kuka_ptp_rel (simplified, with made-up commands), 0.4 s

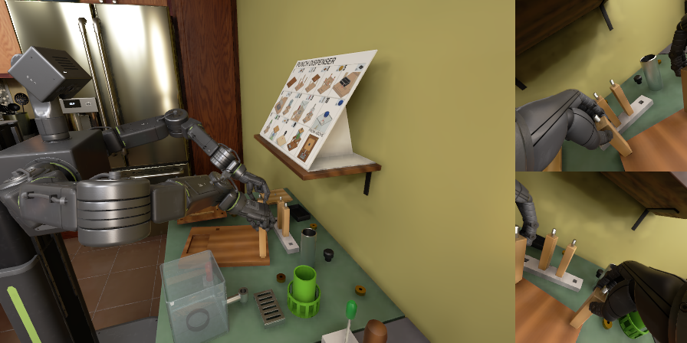R joints 107 51 -119 114 42 -57 101, 577 -197 127, 21 15 -97, 95 -25 17, 14, tips 13 25 104, 19 52 105, 4 52 105, -9 36 47, -18 35 43. L joints 103 16 -115 88 55 -41 87, 618 -40 128, 12 -23 -97, -97 20 -16, 14, tips 13 -25 104, 18 -52 105, 4 -52 105, -9 -36 48, -18 -35 43. Torso joints 661. Base. Camera 389 -807 549, 26 90 -36, 96 -29 -2

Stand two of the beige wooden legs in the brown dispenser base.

R: PTP_REL {A1 -1.57, A2 -0.36, A3 -0.07, A4 -0.81, A5 -1.41, A6 0.60, A7 0.73}
R: GRIP(0.1)
R: SET_thumb({thumb_x 0.9, thumb_y 5.2, thumb_z -6.6})
R: SET_index({index_x -0.6, index_y -4.1, index_z -3.2})
R: SET_middle({middle_x -0.1, middle_y -4.0, middle_z -3.0})
R: SET_ring({ring_x 0.0, ring_y 0.1, ring_z -1.0})
R: SET_little({little_x -0.2, little_y 0.0, little_z -1.4})
L: PTP_REL {A1 -1.58, A2 -0.29, A3 -0.20, A4 -1.05, A5 -1.34, A6 0.64, A7 0.32}
L: GRIP(0.1)
L: SET_thumb({thumb_x 1.0, thumb_y -6.3, thumb_z -7.1})
L: SET_index({index_x -1.2, index_y 4.9, index_z -4.4})
L: SET_middle({middle_x -0.1, middle_y 3.1, middle_z -3.0})
L: SET_ring({ring_x 0.1, ring_y -0.8, ring_z -1.1})
L: SET_little({little_x -0.4, little_y -1.1, little_z -1.1})
